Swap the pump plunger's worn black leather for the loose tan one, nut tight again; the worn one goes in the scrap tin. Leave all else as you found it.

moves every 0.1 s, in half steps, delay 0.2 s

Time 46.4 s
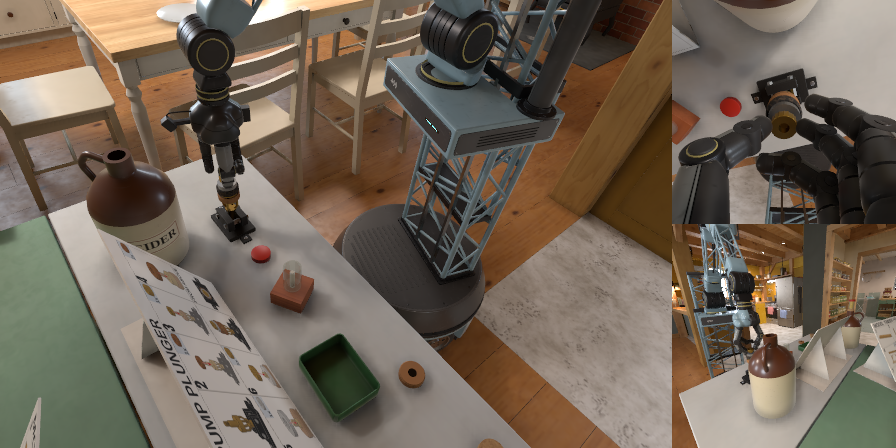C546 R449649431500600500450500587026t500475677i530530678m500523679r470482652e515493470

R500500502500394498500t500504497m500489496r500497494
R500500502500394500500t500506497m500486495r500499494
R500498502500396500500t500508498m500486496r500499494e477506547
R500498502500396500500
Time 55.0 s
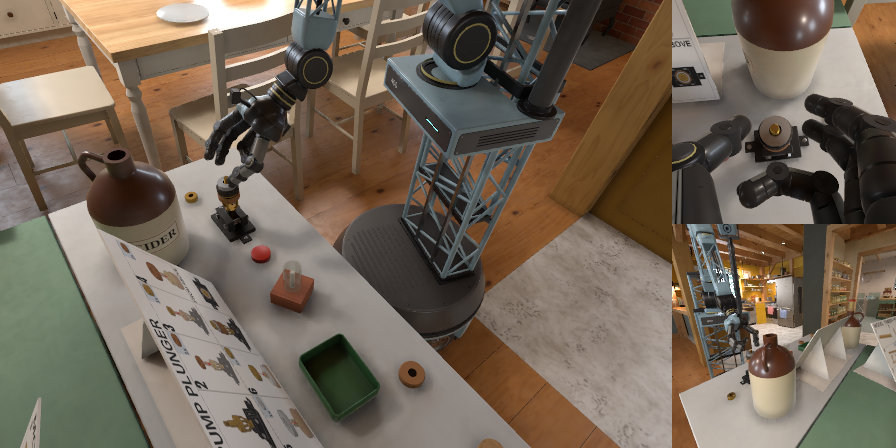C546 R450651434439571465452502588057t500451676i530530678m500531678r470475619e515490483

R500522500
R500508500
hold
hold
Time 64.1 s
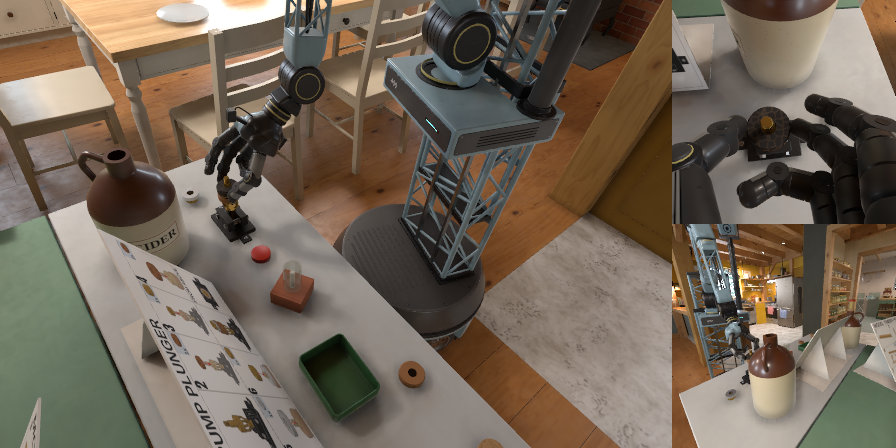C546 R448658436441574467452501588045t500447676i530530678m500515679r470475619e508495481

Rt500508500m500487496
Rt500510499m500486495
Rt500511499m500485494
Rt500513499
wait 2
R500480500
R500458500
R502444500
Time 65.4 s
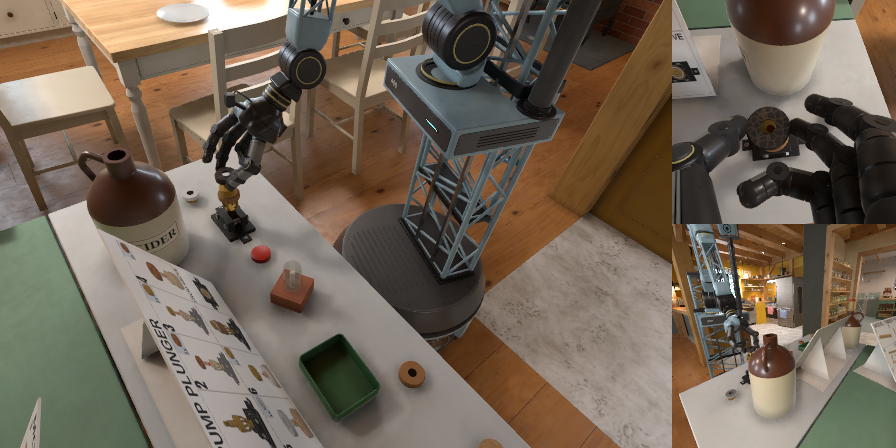C546 R449647434442574466451502587043t500448676i530530678m500514679r470475619e520486485

R553500407504482493500
R557510404504480493500
R557514404505482495500
R557518404505482495500
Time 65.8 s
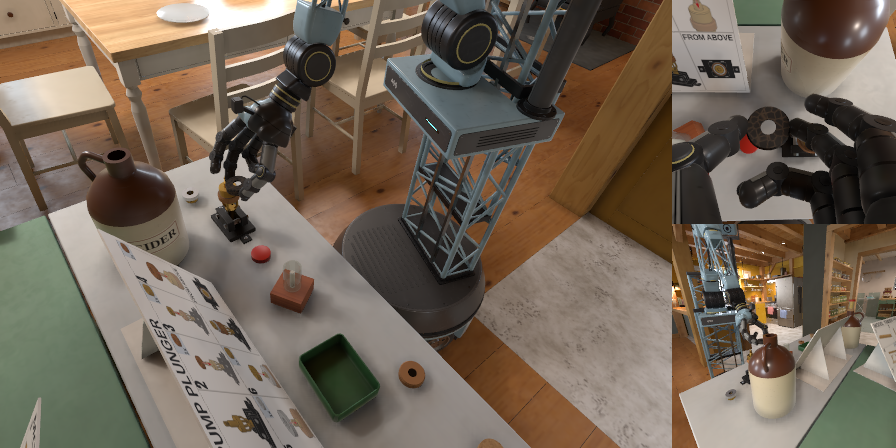C546 R460644416450578462441501580043t500448676i530530678m500514679r470475619e526485477

R555520404504480493500e507514443
R553520407504480493500
R555522406505482495500
R557524406505482495500
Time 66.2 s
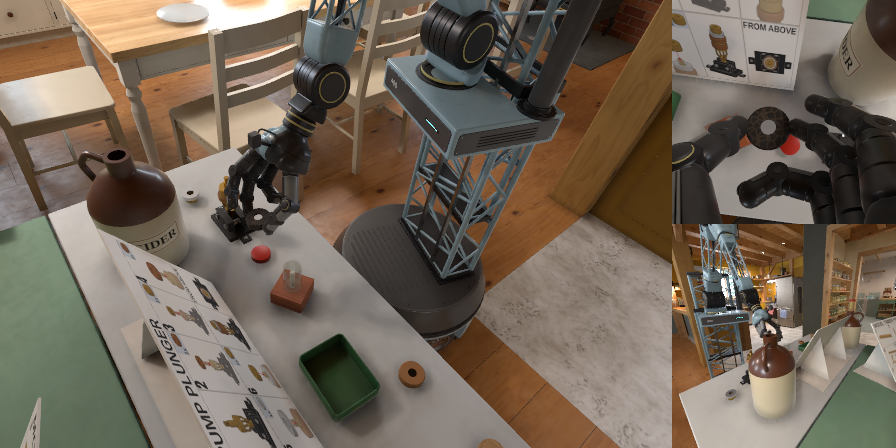C546 R473649393460582458429501570043t500448676i530530678m500514679r470475619e528488464

R555524406505482495500
R553524407505482495500
R555524404505482495500
R555524406505480497500
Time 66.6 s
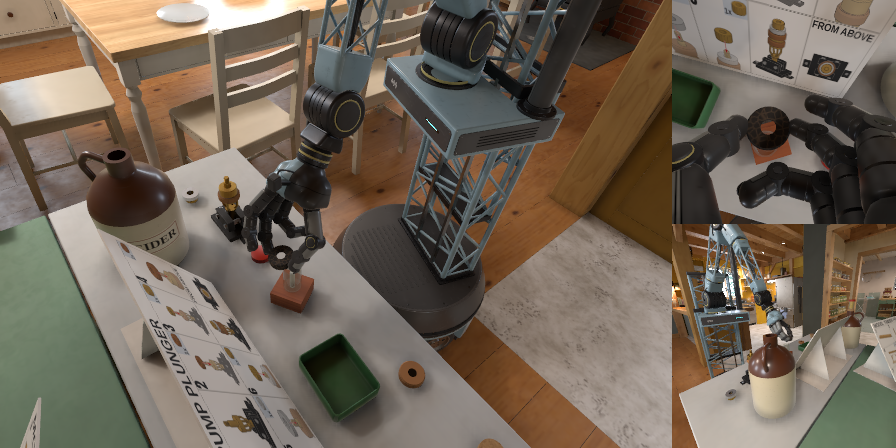C546 R484654376468584457421501562043t500448676i530530678m500514679r470475619e531493450

R555526406505480497500
R553528407505482497500
R554530409505482497500
R552532411505482497500
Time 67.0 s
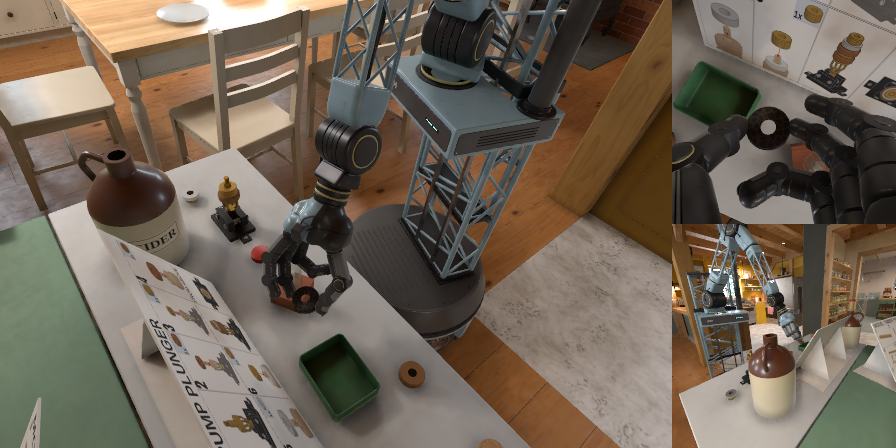C546 R496660355476587457413501550043t500448676i530530678m500514679r470475619e537499435

R550534418505484497500
R536532438503488497500
R523526461502490500500
R508514484
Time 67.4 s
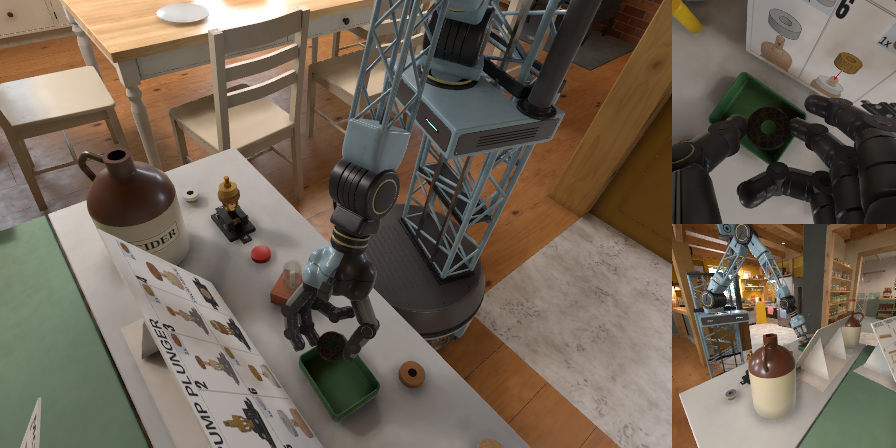C546 R507667337484590459408501539043t500448676i530530678m500514679r470475619e542508422

R503504495
hold
hold
hold
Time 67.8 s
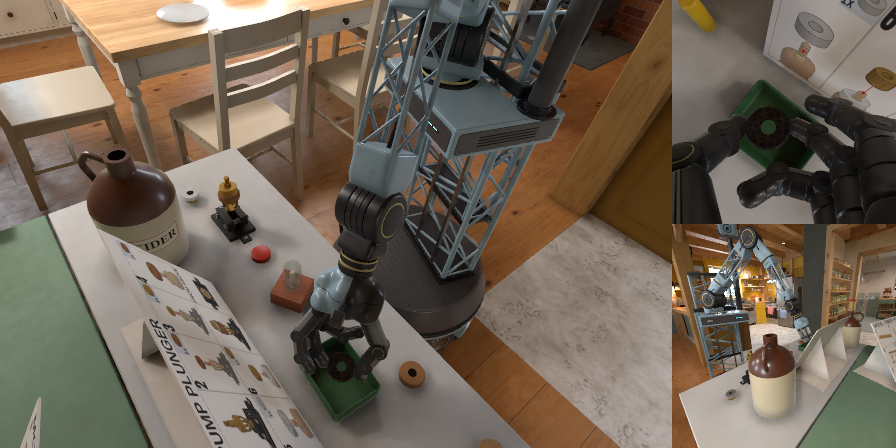C546 R509670334485590459407501536043t500448676i530530678m500514679r470475619e542509420

hold
R496512499500502500500
R491526498500504500500
R491534496500504500500
R491534498500504500500
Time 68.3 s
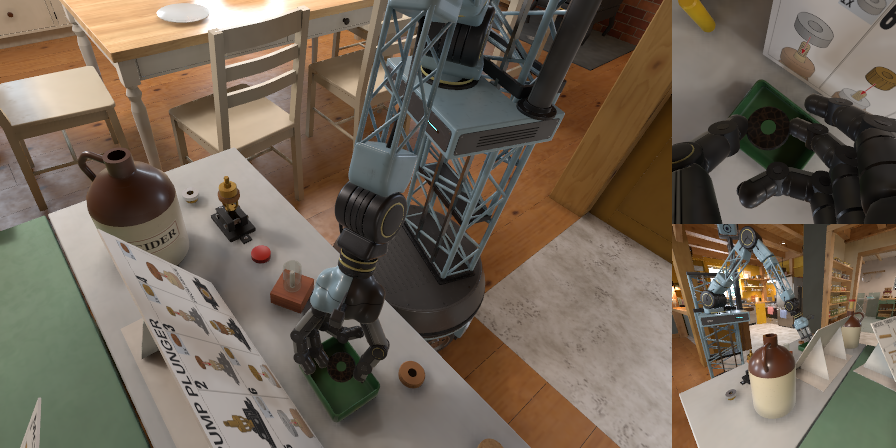C546 R508671334485590459407501537043t500448676i530530678m500514679r470475619e541511418

R496534501
R498534500
R500532500
R500526500
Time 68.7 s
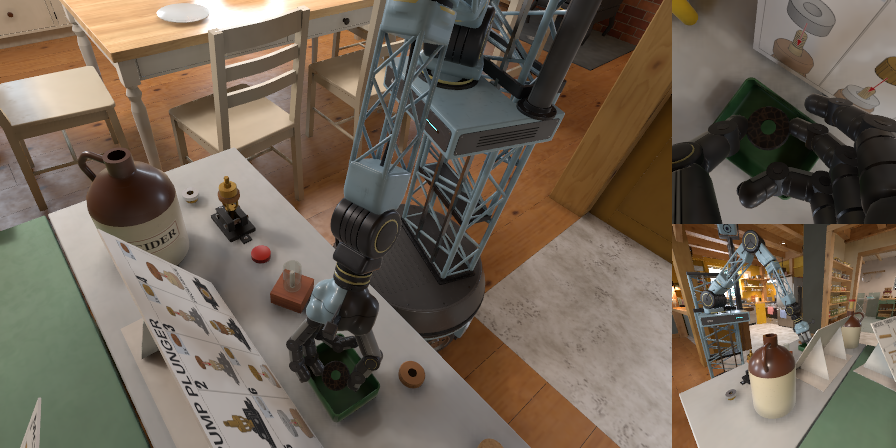C546 R507680333484590459408501539043t500448676i530530678m500514679r470475619e539517415

R500516500
hold
hold
hold
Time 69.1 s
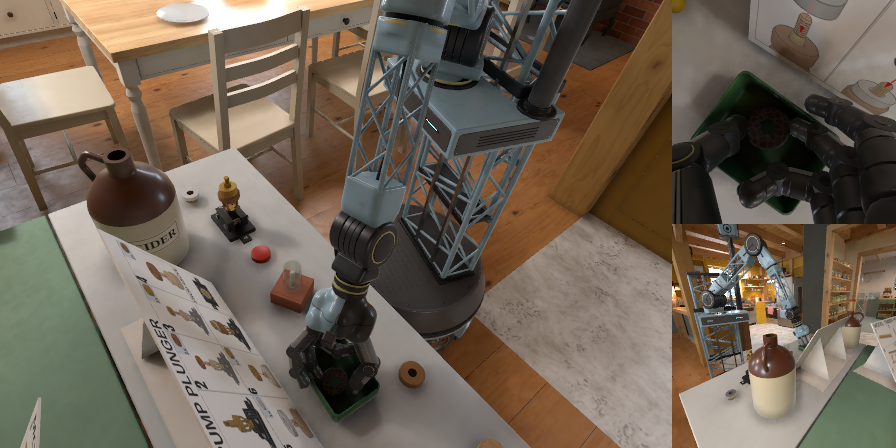C546 R507684333484590459408501539043t500448676i530530678m500514679r470475619e537520413

Rt500487500m500498498
Rt500477498m500496497
Rt500474496m500495497
Rt500482497m500498499
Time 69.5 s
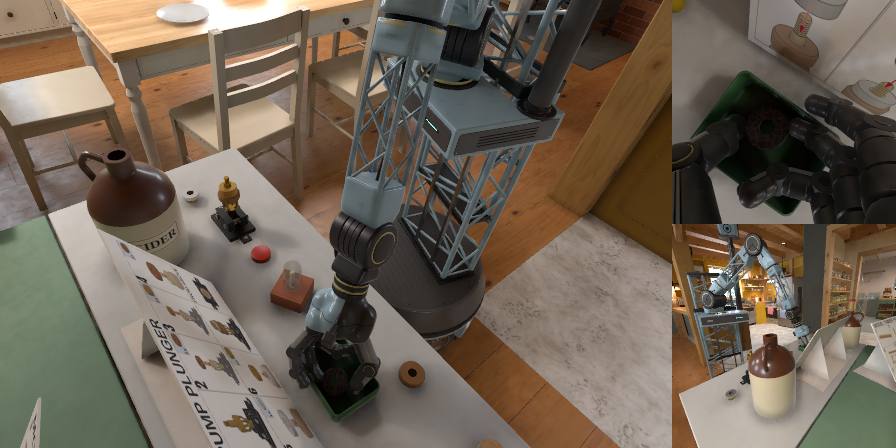C546 R507684333484590459408501539050t500439676i530530678m500512677r470475619e537520413

Rt500498500m500501501
Rt500508502
Rt500513503
Rt500509502m500501501
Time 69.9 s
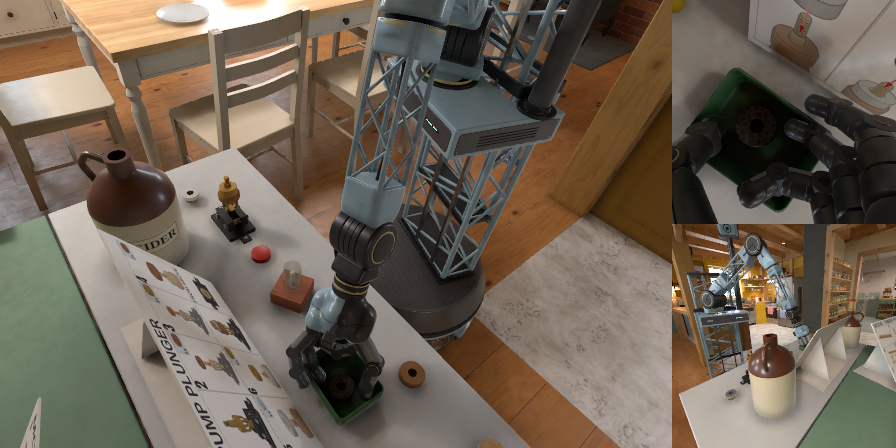C546 R507684333484590459408501539059t500429675i530530678m500511677r470475619e537519413

Rt500504501
Rt500501500m500501501
Rm500502501
hold
Rm500502500
R500496500m500501499
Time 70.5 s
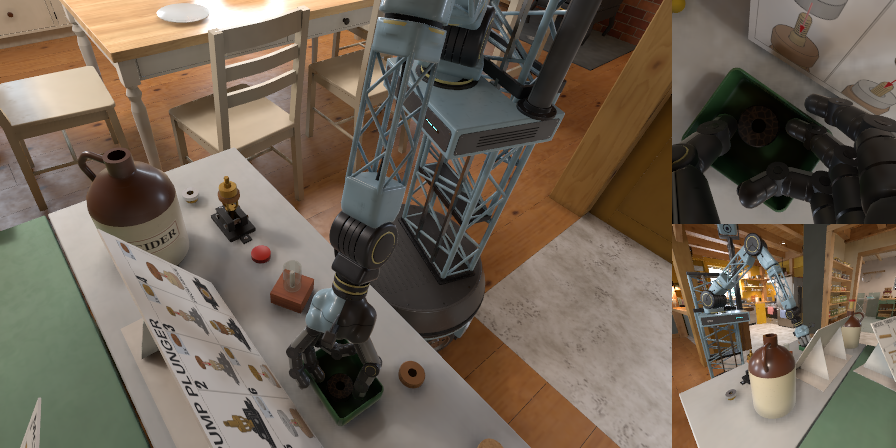C546 R507684333484590459408501539055t500435676i530530678m500513679r470475619e537519413

R500480500
R500460502m500500499
R507448502498500500500m500499500
R517448504494500501500
R550462512489498505500
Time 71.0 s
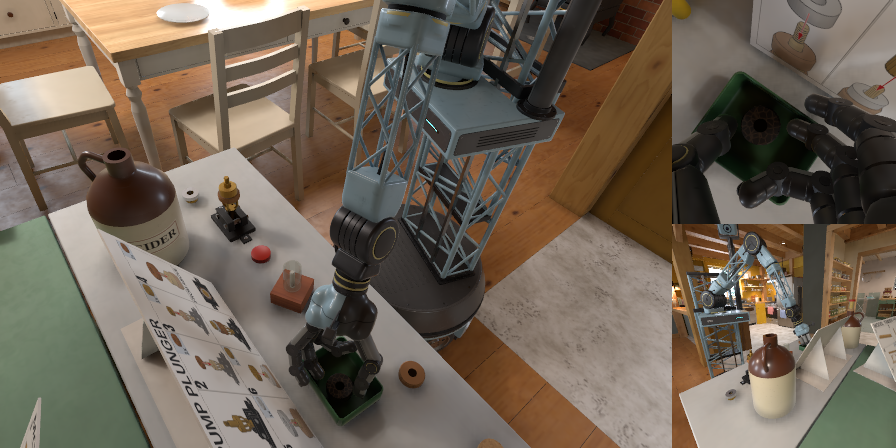C546 R507677333483589458408501539055t500435676i530530678m500513677r470475619e539514416

R583476521482496509500e510470524
R605492526478494510500e510482514
R610504527477496508500
R605514526477496508500
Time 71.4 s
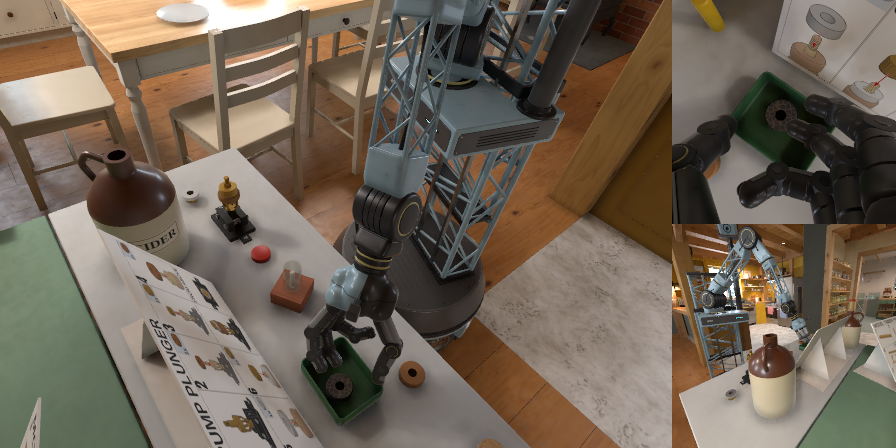C546 R520671336481584450407501537054t500435676i530530678m500513678r470475619e542508421

R598520523477496508500
R572526517481496507500
R542530510487496505500
R517520504
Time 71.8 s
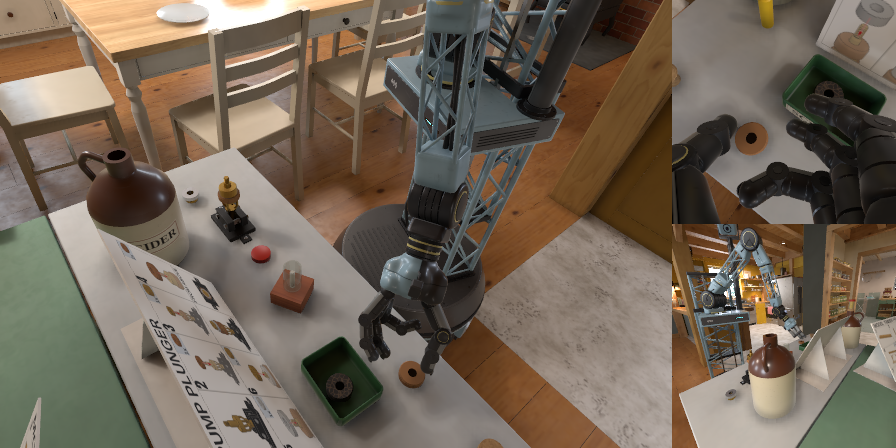C546 R541673341478574436406501534054t500435676i530530678m500513678r470475619e544512416

R506508501
hold
hold
R493512498
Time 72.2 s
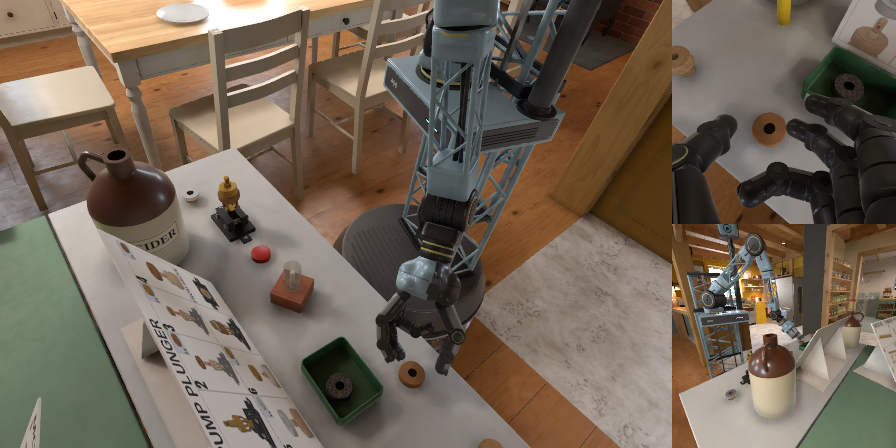C546 R544676341477571433406501533054t500435676i530530678m500513678r470475619e544516413

R488524495
R488532493e491528480
R492532494
R498530499
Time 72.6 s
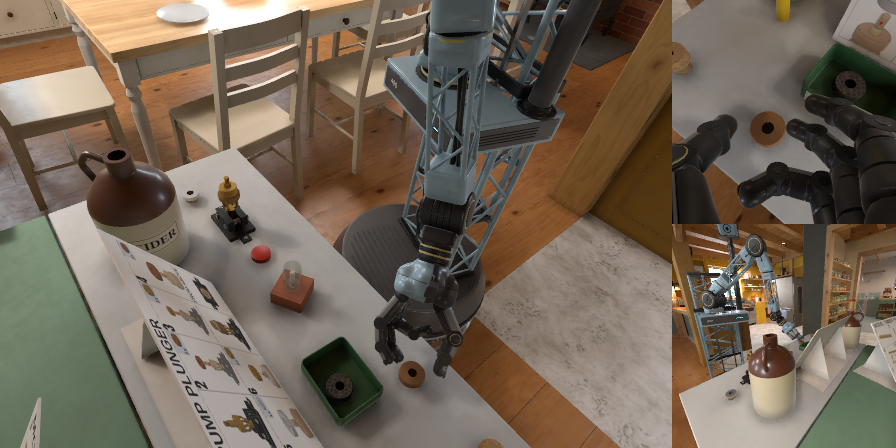C546 R543680341477571433406501533054t500435676i530530678m500513678r470475619e542520411

R498526500
R500514500
hold
Rm500500501
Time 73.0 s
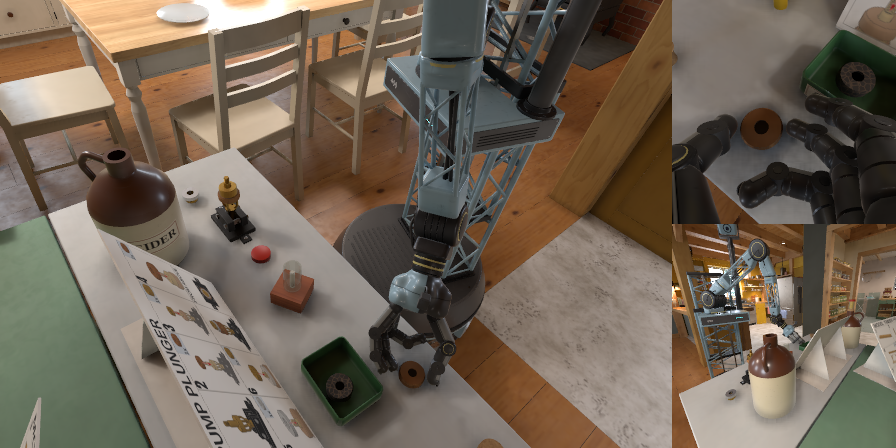C546 R542686340477571433406501533054t500435676i530530678m500512678r470475619e540524408

hold
Rt500512500m500501502
hold
hold
Rt500507500m500502501
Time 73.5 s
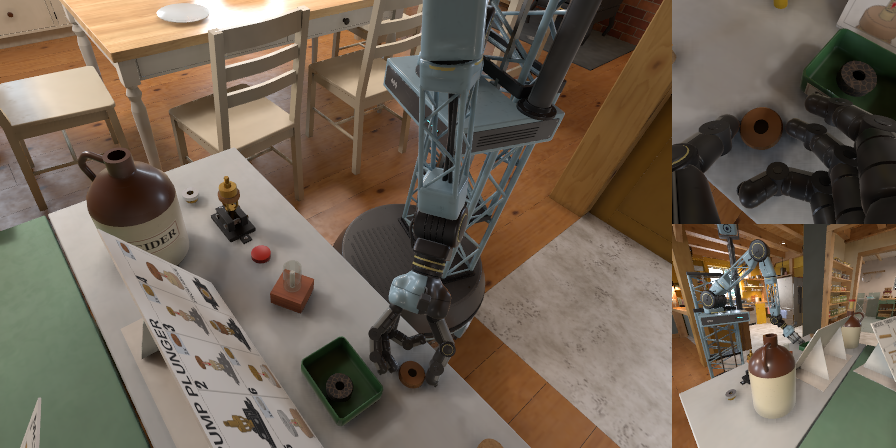C546 R542686340477571433406501533046t500443676i530530678m500512679r470475619e541524408

Rt500510499m500502500
Rt500512498m500502499
Rt500513498m500501498
Rt500512498m500497498
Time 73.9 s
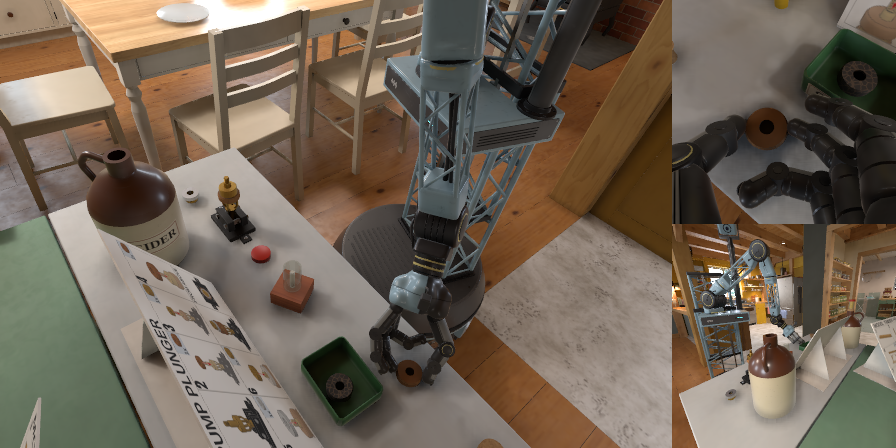C546 R542686340477571433406501533045t500447676i530530678m500515679r470475619e541524408

Rt500509499m500493498
Rt500506500m500489498
Rt500503501m500490499
Rt500500502m500491500
Rt500499502m500490499
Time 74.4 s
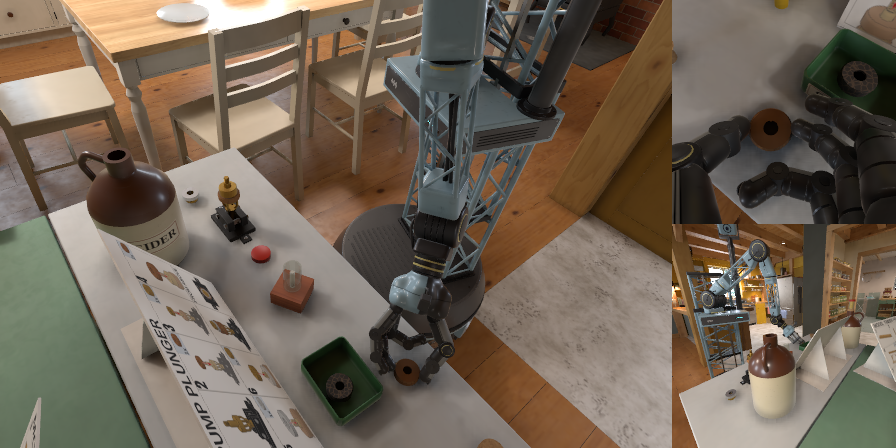C546 R542686340477571433406501533044t500449675i530530678m500517679r470475619e541524408

Rt500500502m500488498
Rt500501501m500487496
Rt500504499m500489495
Rt500508497m500493496
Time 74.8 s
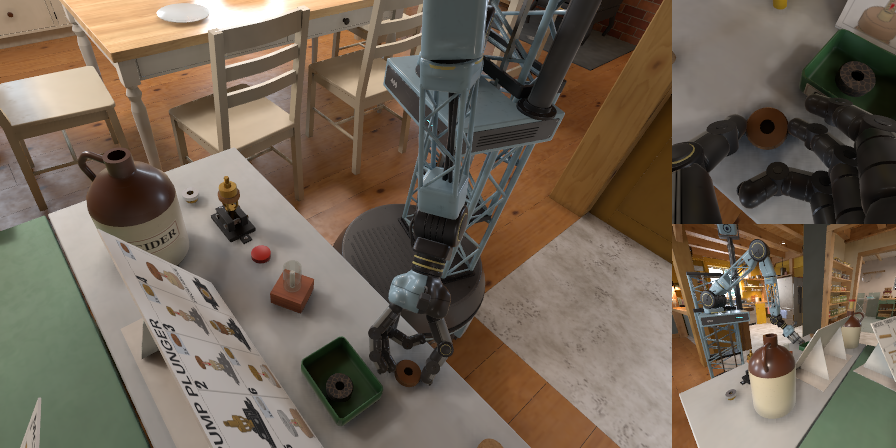C546 R542685340477571433406501533044t500444678i530530678m500512679r470475619e541524408

R500500502t500510496m500497497
R499482504t500511496m500498497
R492462508502504500500t500514496m500498497
R474446527502508500500t500512498m500495497
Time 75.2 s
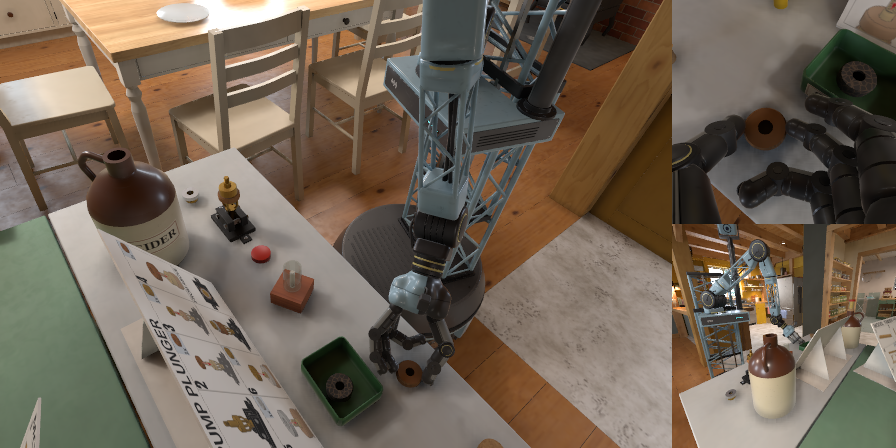C546 R542685340477571433406501533044t500447674i530530678m500515678r470475619e541523409

R454442548503510497500t500510501m500490497
R438446565503512497500t500505504m500487497
R433452570504512499500e487444563
R433458570504512499500e489448563
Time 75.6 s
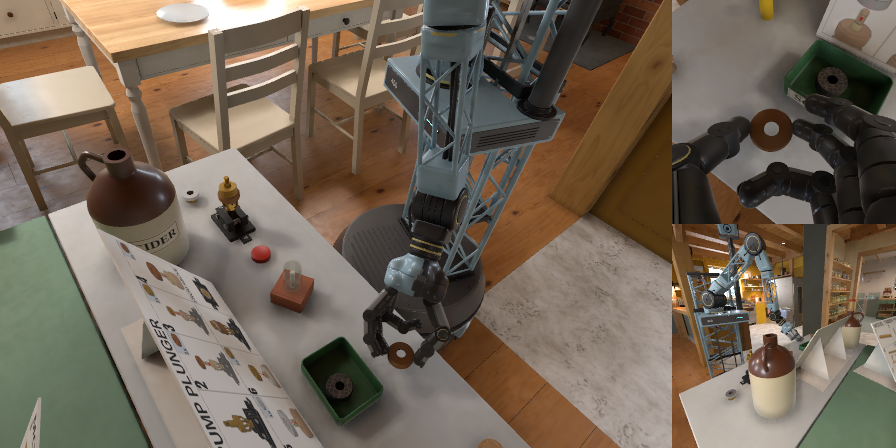C546 R533673349474572436408502540044t500450675i530530678m500518679r470475619e539511420

R431460571504512499500e487452563
R427462573504514499500e483456564
R429466573503514497500e483460566
R429468573503512497500e485464565
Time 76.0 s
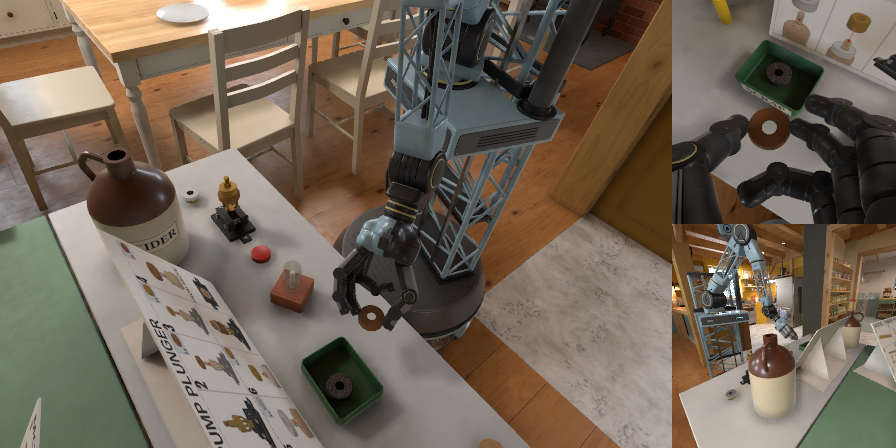C546 R520665363470574440411501546044t500449677i530530678m500516679r470475619e535501434

R427468573502512500500
R428468575502514500500
R430470575502514500500
R430470575500512500500
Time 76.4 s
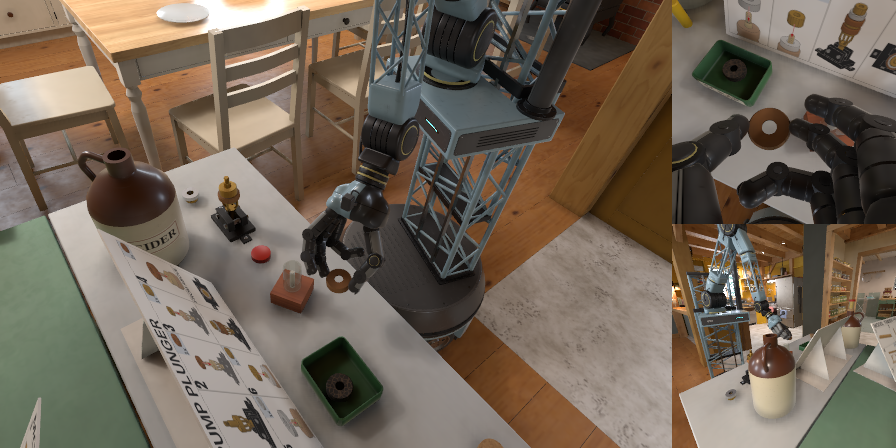C546 R505658378465575444416502555044t500449677i530530678m500516679r470475619e532493448

R427470573500512500500
R428472575500512502500
R427472573499514502500
R428472575499514502500
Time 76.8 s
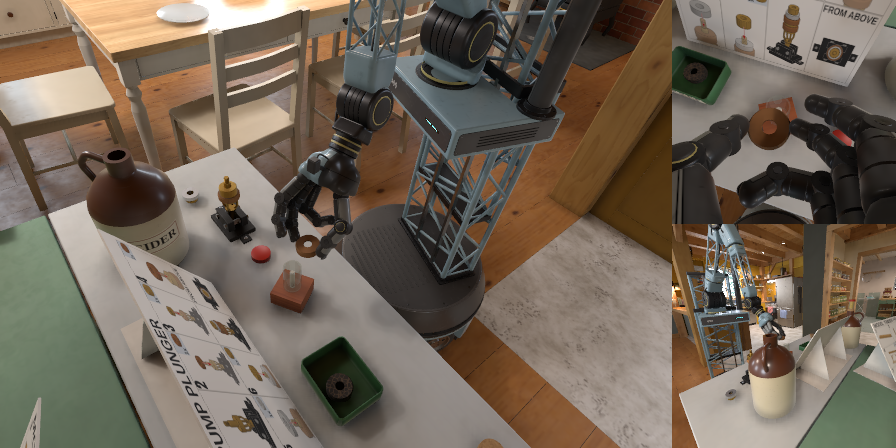C546 R488651397460575448422501563044t500449677i530530678m500516679r470475619e529488462

R428474575499512502500
R428476575499512502500e498486550
R428478575499514502500
R428480575499514502500
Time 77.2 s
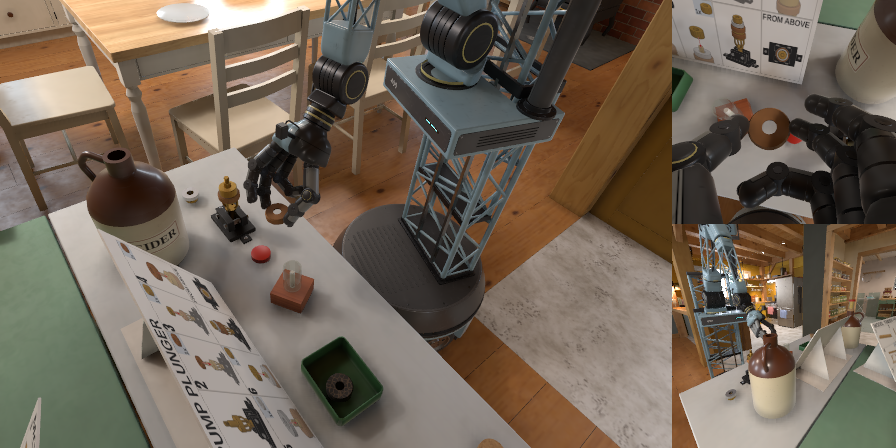C546 R472646413454574451428501570044t500449677i530530678m500516679r470475619e528484474

R428484577497514503500
R428490575497512505500
R433500570499512504500
R451512551499510502500
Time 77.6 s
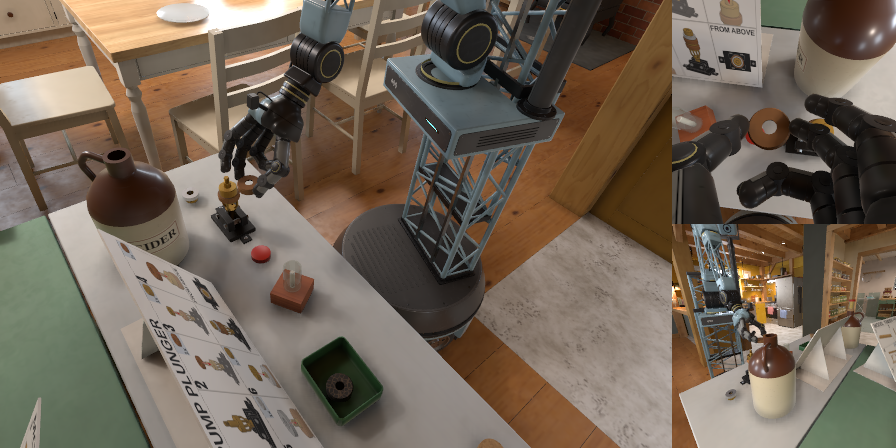C546 R459642427449572454435502576044t500449677i530530678m500516679r470475619e525484485

R471520532499506502500
R487516514
hold
R500500500500502500500
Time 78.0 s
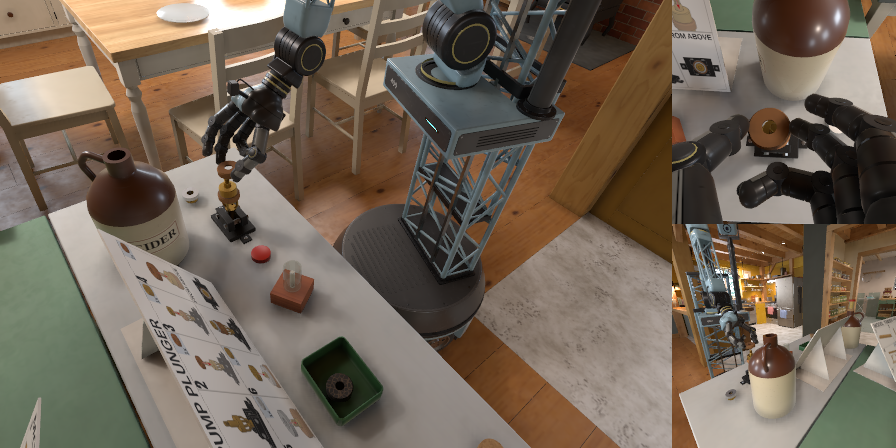C546 R449645437445571456439501579044t500449677i530530678m500516679r470475619e519486487

hold
hold
R499504496
R496508493
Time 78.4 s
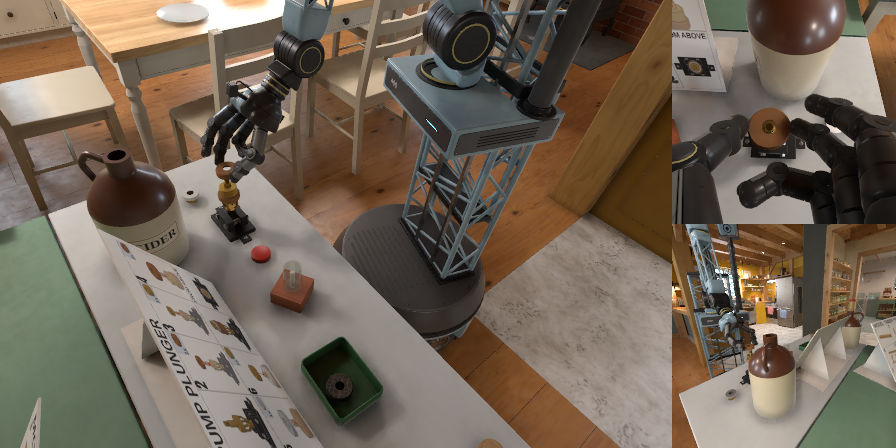C546 R449645437444571457440501580044t500449677i530530678m500516679r470475619e519487487

R494514493
R497518497
R500522500
R500526500
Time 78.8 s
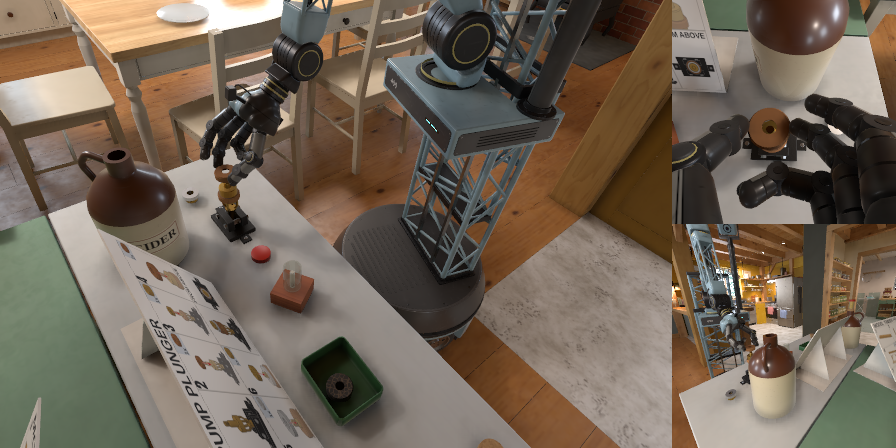C546 R448648435444571457440501580044t500449677i530530678m500516679r470475619e516489485

R500528500
R500526500
R500526502
R500522500e480516486
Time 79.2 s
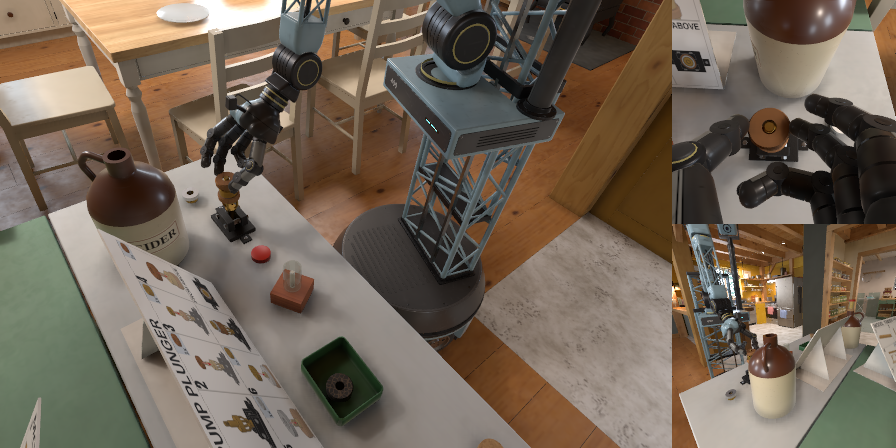C546 R448654435444571457440501580044t500449677i530530678m500516679r470475619e510493483

R500514500e489510488
hold
hold
hold
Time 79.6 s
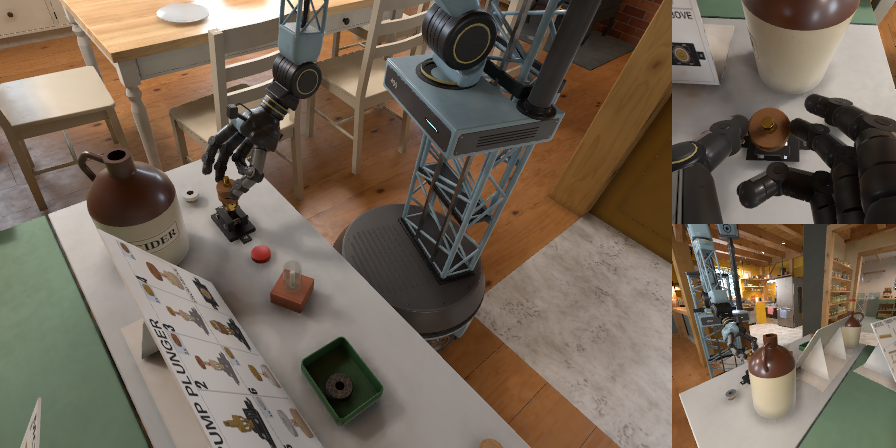C546 R448657435444571457440501580044t500449677i530530678m500516679r470475619e507495481

Rt500488499m500509500
Rt500473497m500507499
Rt500474496m500507499
Rt500484497m500506500
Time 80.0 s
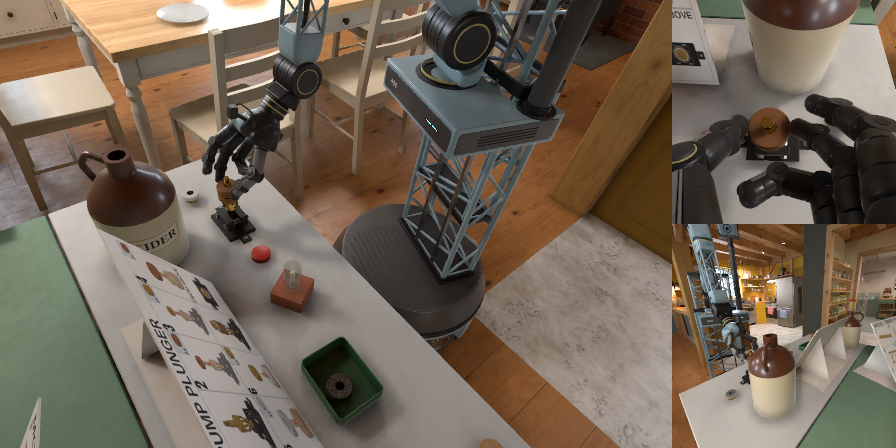C546 R448657436444571457440501580058t500439677i530530678m500520679r470475619e507495481

Rt500501500m500503500
Rt500508501
Rt500510502
Rt500507501
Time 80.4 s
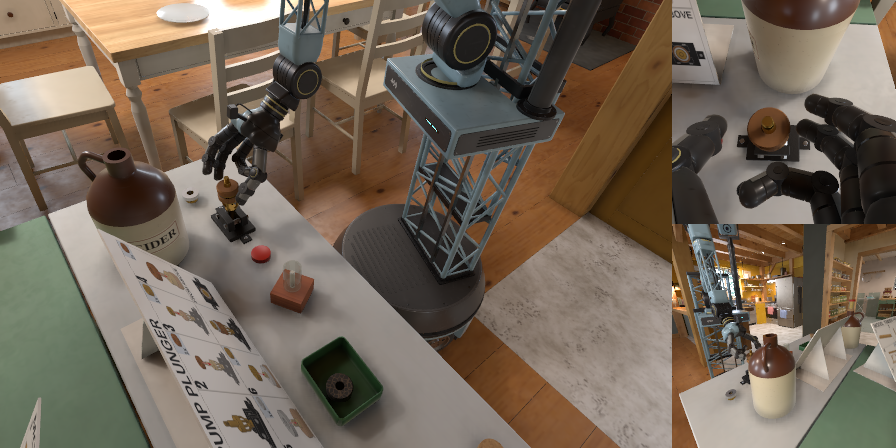C546 R448657435444571457440501580074t500428675i530530678m500525678r470475619e507495481

hold
hold
R500482500
R500462500t500501500
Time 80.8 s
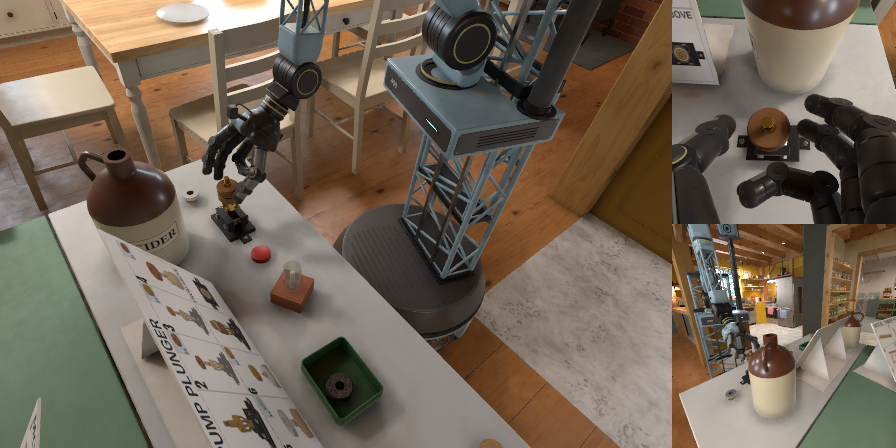C546 R448657435444571457440501580067t500434676i530530678m500525678r470475619e507495481

R500448500
R492448500500504500500
R463460501500508500500
R433478504500510500500
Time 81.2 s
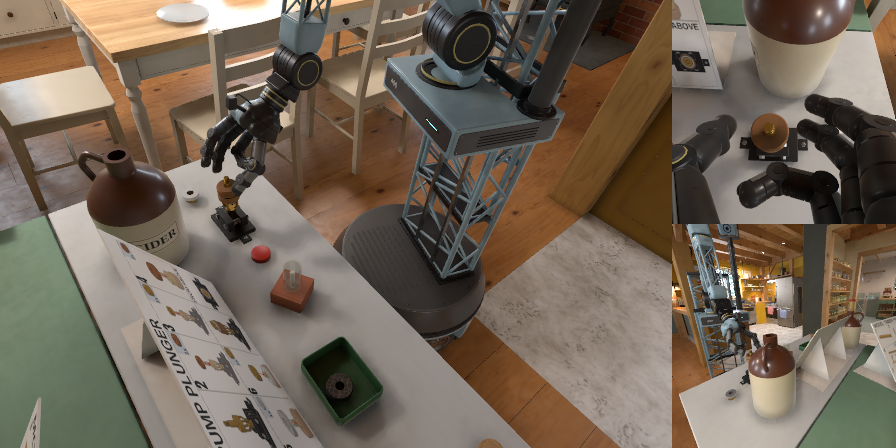C546 R448649435444571457440501580067t500435676i530530678m500525678r470475619e516488485

R415506513500510500500
R415530525500510500500
R430542544500512500500e443538502
R445546561500512500500e446538507
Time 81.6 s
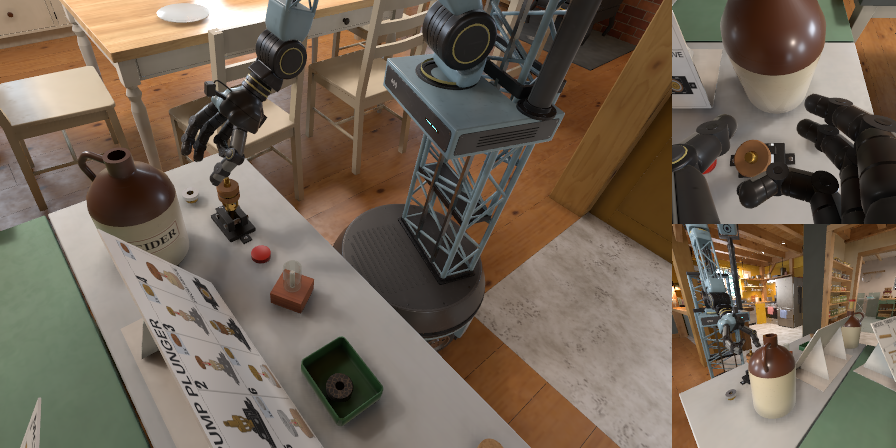C546 R434646437441571461446501584067t500435676i530530678m500525678r470475619e511491486

R461554569500512502500
R473566564500512502500
R483576547500512500500
R491578529500510500500
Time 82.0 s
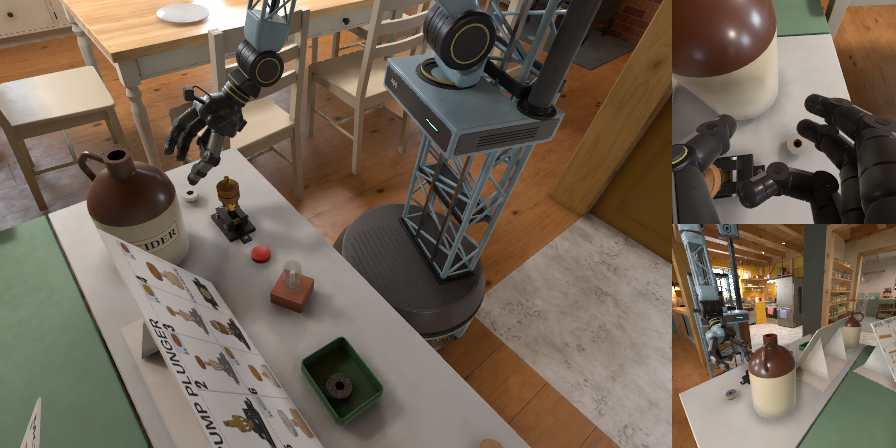C546 R422659452438571467454501589067t500435676i530530678m500525678r470475619e499500488

R495566514500508500500
R499546504500506502500
R502522501
R502506500
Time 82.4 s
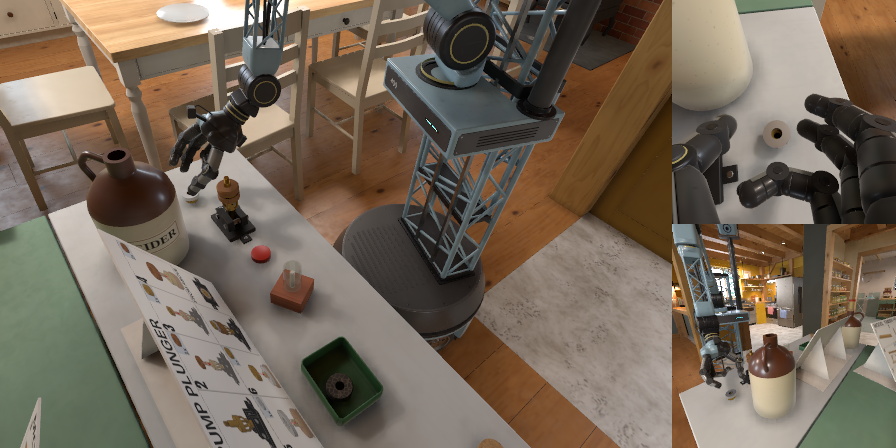C546 R420673456436571470459502591067t500435676i530530678m500525678r470475619e488511486

hold
hold
R498514499
R495526497e483522488
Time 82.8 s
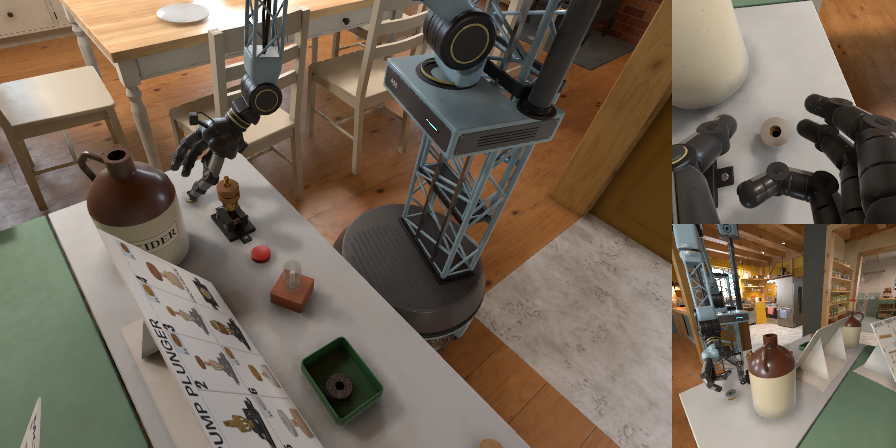C546 R420674456435571471460501592067t500435676i530530678m500525678r470475619e488512485

R495536497e478530487
R498534499500500500500e479530489
R500530500
R500524500
